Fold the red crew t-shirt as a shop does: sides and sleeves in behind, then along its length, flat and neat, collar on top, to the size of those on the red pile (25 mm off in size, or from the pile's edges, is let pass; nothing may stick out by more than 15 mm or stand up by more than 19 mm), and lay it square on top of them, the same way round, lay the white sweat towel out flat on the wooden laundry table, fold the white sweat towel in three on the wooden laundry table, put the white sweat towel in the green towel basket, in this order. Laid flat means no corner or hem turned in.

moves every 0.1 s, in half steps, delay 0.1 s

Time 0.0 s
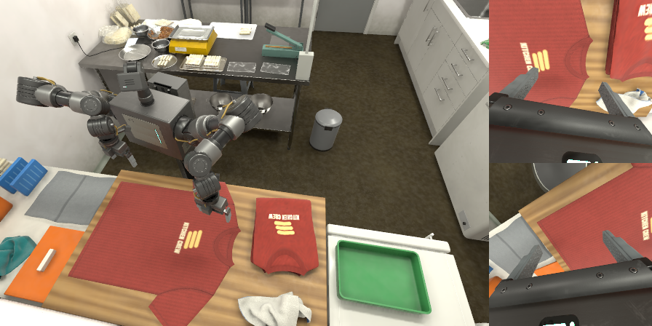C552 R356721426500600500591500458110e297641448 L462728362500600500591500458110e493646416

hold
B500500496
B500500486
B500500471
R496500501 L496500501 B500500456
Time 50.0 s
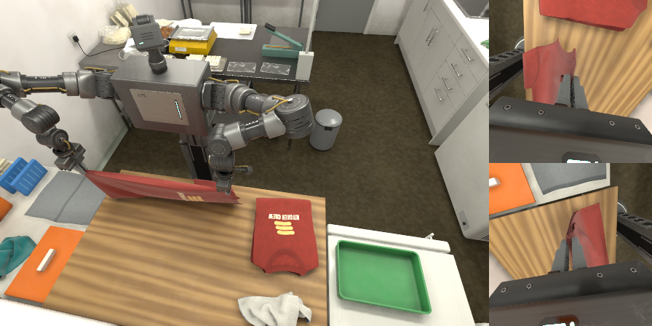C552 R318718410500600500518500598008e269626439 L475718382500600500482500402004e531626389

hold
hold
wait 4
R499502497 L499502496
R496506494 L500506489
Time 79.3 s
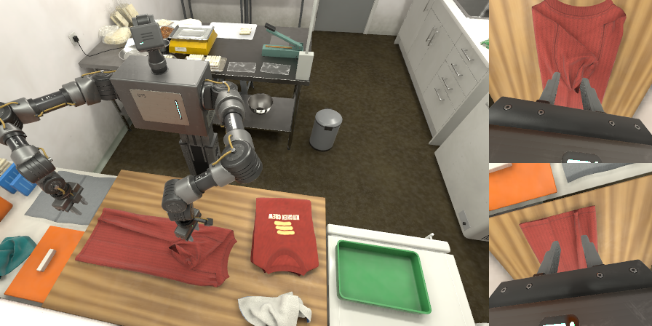C552 R315744380500600500518500598032e277648419 L438744349500600500460500408031e492647364

R504564542500500500483 L442566532499526502484e438538490
R504564536 L450564527499522502500e443540494
R504562529500500500495e497538501 L456562520500520500495e451546495
R503562522e501536498 L465560515500518500500e456548497
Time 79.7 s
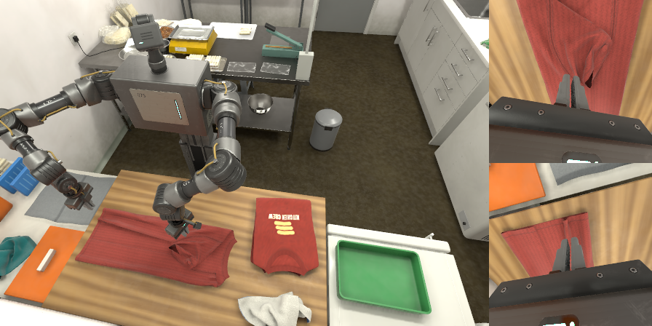C552 R315757388500600500518500598000e274656420 L427758355500600500445500416000e479654362

R503560516 L469558510499516502500e462544499
R502562511 L476560508499514502500
R502558507 L479556505498512499500
R501554504 L483550505500508500500
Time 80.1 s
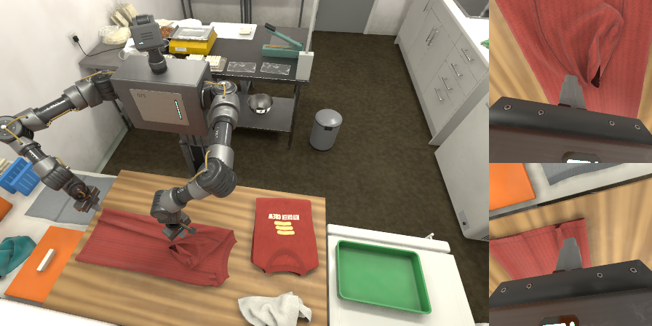C552 R316769391500600501518499598000e275664420 L421769357500600500436500423000e472664362

R501546504 L487542502500506500500
R501538503 L492534497500504500500
R502530501 L494528498500504500500
R502524501 L498522499
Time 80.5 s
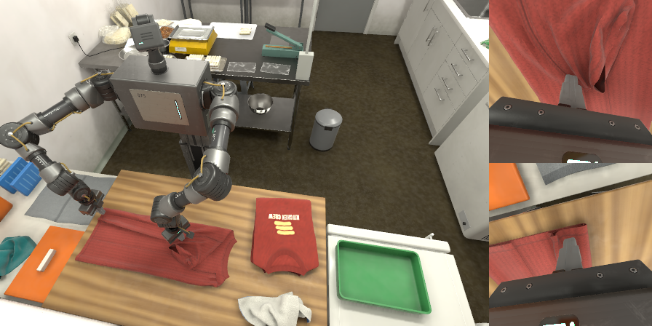C552 R316778391500600500518500598000e276671419 L418778357500600501433500426000e467671363

R500516500 L500516500
R500508500 L500508500
hold
hold
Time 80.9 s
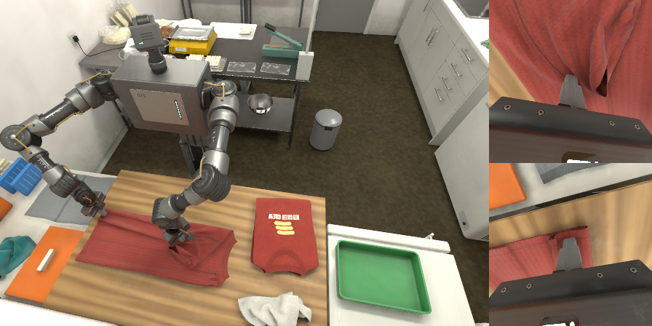C552 R316781391500600500518500598000e277674419 L418780357500600501433500426000e466673363

R502500501 L500500500
R500506500 L501506498
R500510500 L501512498
R500510500 L500510500
R500506500 L499506502
R499504502
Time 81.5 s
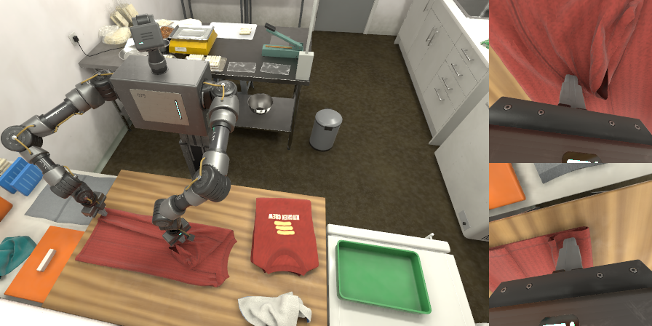C552 R316783391500600500518500598000e277675419 L418782356500600501433500426000e466674363

L501504503
R500502500 L500504500
R500504500 L500504500
L500502500
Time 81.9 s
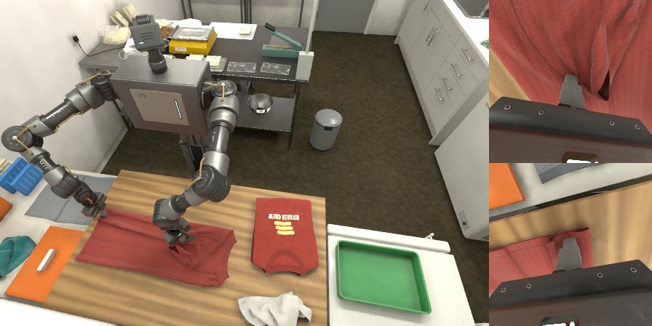C552 R316784391500600500518500598000e277675419 L418783357500600501433500426000e465675363

R500504500500500500511 L500502500500502500513
R499502496 L495502496
R500500489500500500522 L493502491500500500526
R498500487 L490500488
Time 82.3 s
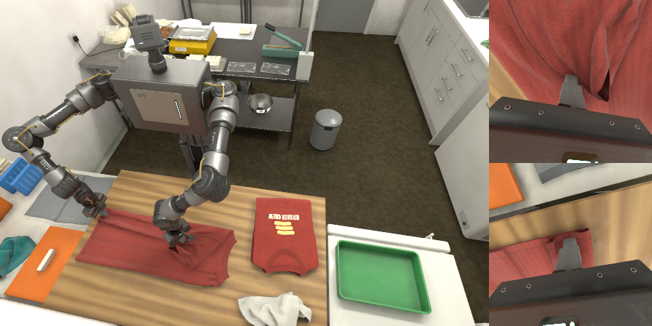C552 R316784391500600500518500598000e277676419 L418783356500600501432500427002e465675364

R498500487500500500518 L490500488500500500523
R498500487 L488500487
R498500487500500500511 L489500490500500500512
R497500486 L490500488
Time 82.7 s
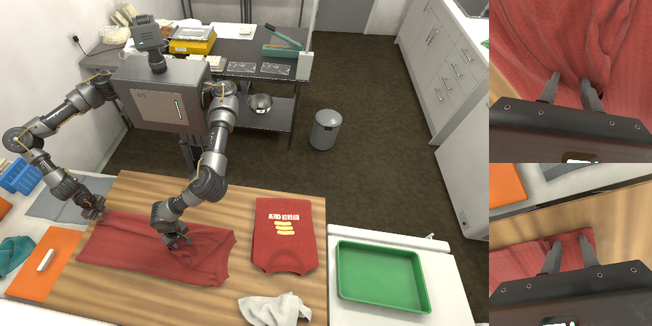C552 R315784388500600500518500598032e278675418 L416783354500600501432501426039e463676364

R497502486500500500511 L490500488497500501513
R497502486 L488500487
R498504487500500500511 L489500490500500500513
R498504487 L489500490
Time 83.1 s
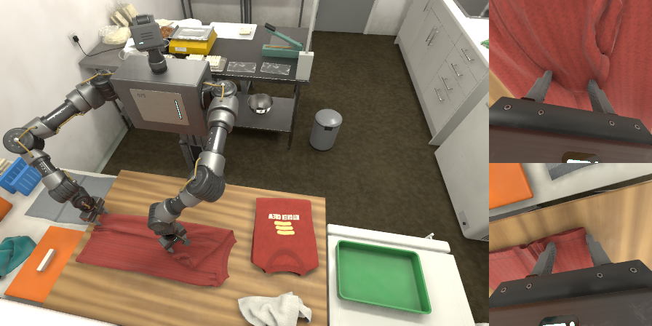C552 R315784386500600500518499598054e279676417 L414783351500600500432500426064e460676364

R498504487500500500511 L490500488500500500513
R497502486 L488500487
R496502488 L490500488
R498502493 L495498492500500500497
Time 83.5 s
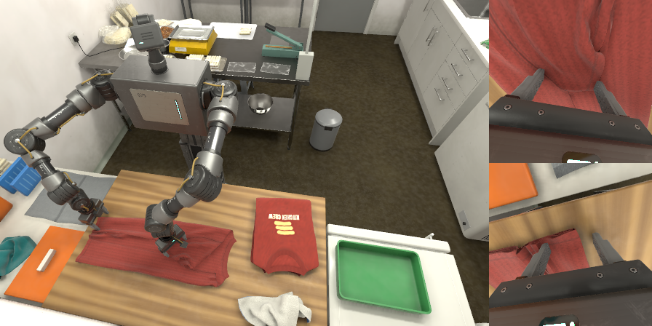C552 R314785383500600500518500598076e280676416 L411783349500600500432500426090e458676365

hold
L498498499500500500509
hold
hold
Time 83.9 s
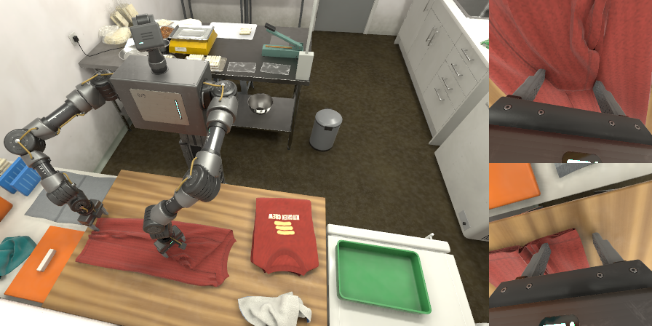C552 R314785382500600500518500598076e281676415 L411783348500600500432500426088e457676365

hold
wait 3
R501504504
R501504509
R503502516
